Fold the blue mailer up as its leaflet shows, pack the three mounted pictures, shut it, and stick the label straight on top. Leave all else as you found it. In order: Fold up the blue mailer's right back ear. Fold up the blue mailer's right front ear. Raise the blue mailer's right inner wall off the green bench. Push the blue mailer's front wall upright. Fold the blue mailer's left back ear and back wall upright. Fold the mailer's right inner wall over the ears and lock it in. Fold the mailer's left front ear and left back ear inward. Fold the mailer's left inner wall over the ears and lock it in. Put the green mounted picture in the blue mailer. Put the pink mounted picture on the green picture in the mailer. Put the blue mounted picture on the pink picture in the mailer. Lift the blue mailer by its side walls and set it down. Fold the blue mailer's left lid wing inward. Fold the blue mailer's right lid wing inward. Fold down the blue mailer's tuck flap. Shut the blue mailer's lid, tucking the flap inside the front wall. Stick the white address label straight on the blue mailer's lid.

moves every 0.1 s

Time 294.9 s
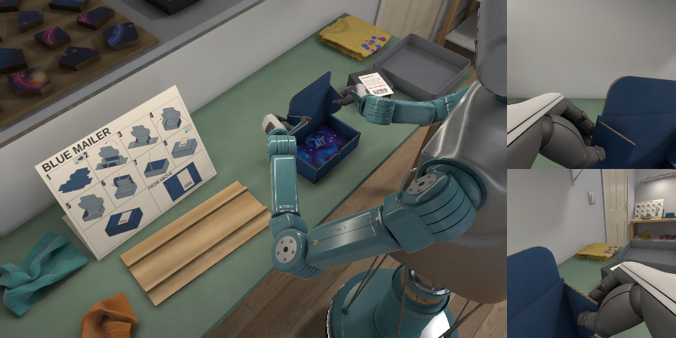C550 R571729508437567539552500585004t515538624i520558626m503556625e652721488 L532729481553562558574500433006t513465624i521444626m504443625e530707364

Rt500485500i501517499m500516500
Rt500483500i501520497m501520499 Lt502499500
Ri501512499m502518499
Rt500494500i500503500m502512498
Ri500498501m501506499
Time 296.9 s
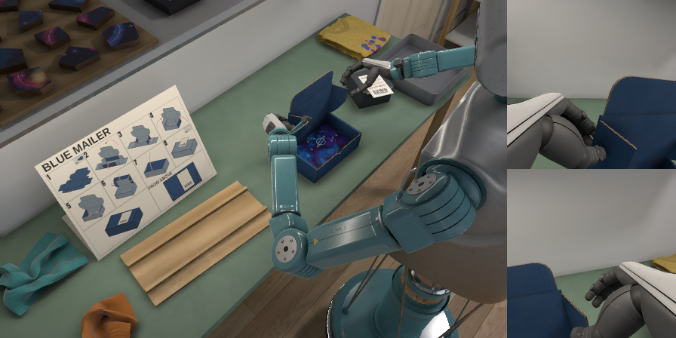C550 R580721516430565470460499592042t515519624i521575625m504575625e696683514 L532729481553561558574500432007t514465624i521443625m504443626e530707364

R494500512499478502500 Lt501495499i500503499
R495500510500483502500 Lt502492498i500505499m500503499
R496499508500489502500 Lt502491498
R497500505499492501500 Lt502493498
R498500504500493501500 Lt501495499i500504499
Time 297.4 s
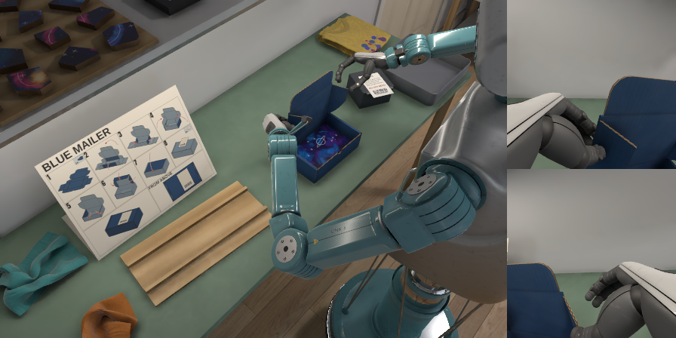C550 R578721520439562451436498577042t515519624i521575625m504575625e693673519 L532729481553561558574500433005t514464624i521444626m504443626e530707364

R498501504500493501500 Lt501497499i500503499m500502499
R498500504500493501500 Lt501498499i500502499
R498499504500495501500e493494504 Li500501499m500501499
Lt501498500
Lt501497500
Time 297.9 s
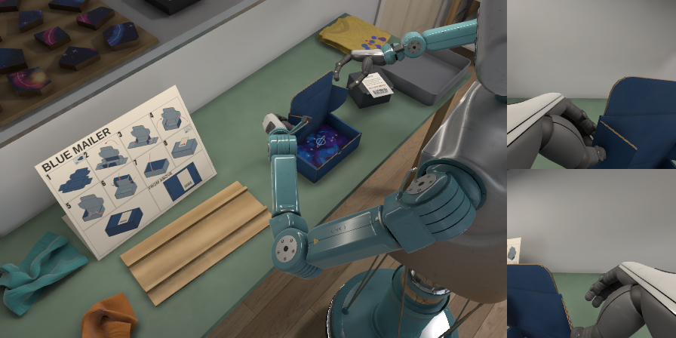C550 R577720522443561445429497570042t515519624i521575625m504575625e690670521 L532729481553561558574500432007t514465624i521444625m504443625e530707364

Lt502493498i500504499m500502499
Lt502492498
Lt501494498
Lt501496499i499503499
R501501500 Lt501497499
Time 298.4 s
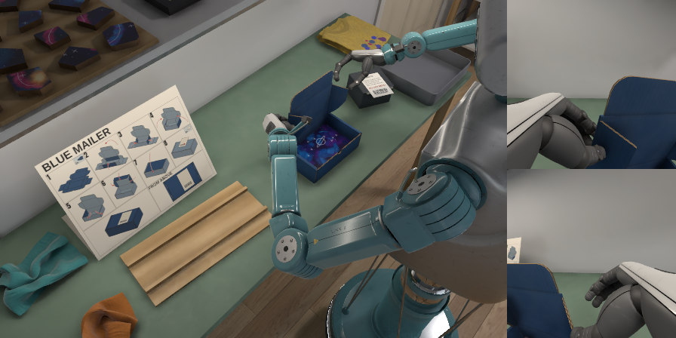C550 R577721522443561445429497570042t515519624i521575625m504575625e690670521 L532729481553561558574500432006t514464624i521444625m504443625e530707364

Li499502499
hold
Lt501496499
Lt501494499i500504499
R498502501 Lt501493498m501503499
R494509503
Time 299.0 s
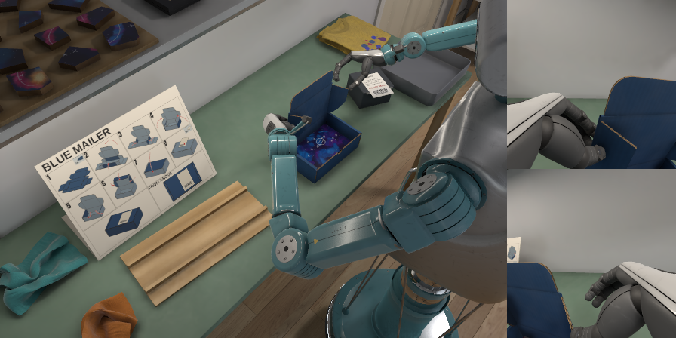C550 R577722522443561445429497570042t515519624i521575625m504575625e689670521 L532729481553561558574500432006t514464624i521444625m504443625e530707364

R490516504500501499500 Lt501495499
R489519505 Lt501497499i500503499m500502499
R489516503500501500500 Lt501498499i500502499
R491509497 Lt501498500m500501500
R493503492
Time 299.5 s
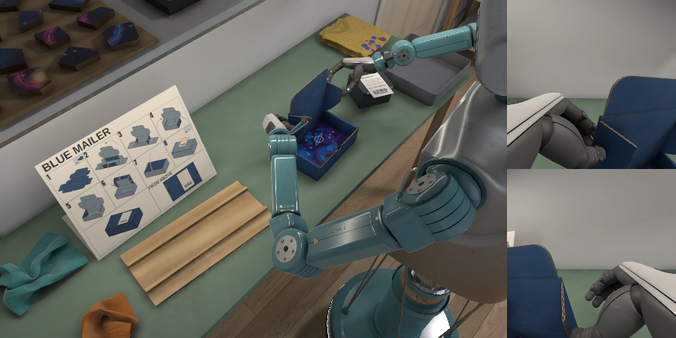C550 R571729522443562446429498571043t515517624i521575625m504575625e683676522 L532729481553561558574500433007t514465624i521444625m504443625e530707364

R494500489 Lt501494499i500504499
R495500488e497503500 Lt501495498i500503499m500501499
R495500488t501502500 Lt501497499
R493500489 Lt501498499i500502499
R492501489499500500500 Lt501497500m500501500
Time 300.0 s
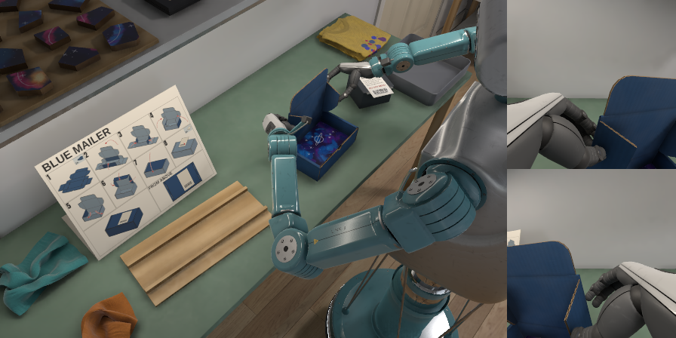C550 R568729516443562446430498571042t514518624i521576625m504575625e682678521 L532729481553561558574500433007t514465624i521444625m504443625e530707364

R493500492 Lt501494499i500504499
R496500495 Lt502492498m500502500
Lt501494498
Ri500498500 Lt501496499i499503499m500501499
Rt502501501 Lt501498499i499502499
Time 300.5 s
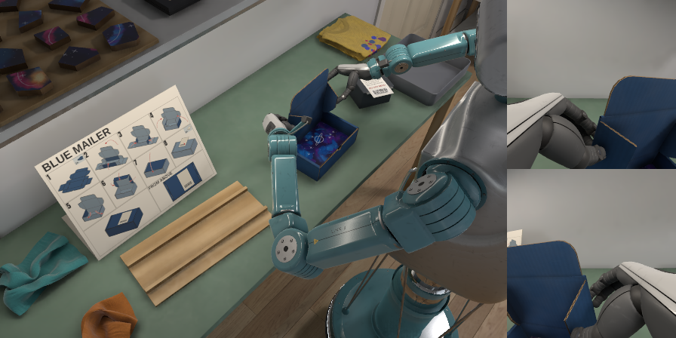C550 R567729515443562445430498571043t514518624i521576626m504575625e681680521 L532729481553561558574500433006t514465624i521444625m504444625e530707364

R500500499t501505500i500499500m500496500 Lt502492498i499505499m500502499
R499500497m500495500 Lt503482494i499511496m500505498
R499500495t501506500m500501500 Lt504471488i499518492m500509496
R498500494t501510498i500493499m500498499 Lt504470486i499519490m501510495
R497500494t502522495i500485497m500493498 Li499518491
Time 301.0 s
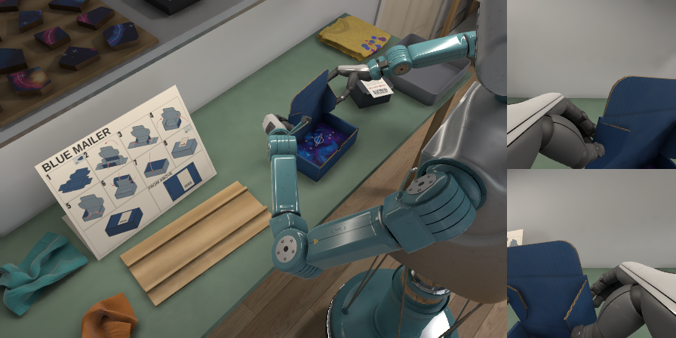C550 R567729513443562446430498571040t514520625i521576625m504575625e681682520 L532729481553562558574500433000t515461623i521448624m505447623e530707364

R496500494t503532489i499478494m500487496
R495500493t503533489m501488497
R494500493t504525491i500483496m501490498
R494499494t503513496i500487497m500494500
R495499494t502512496i500486496m500494499
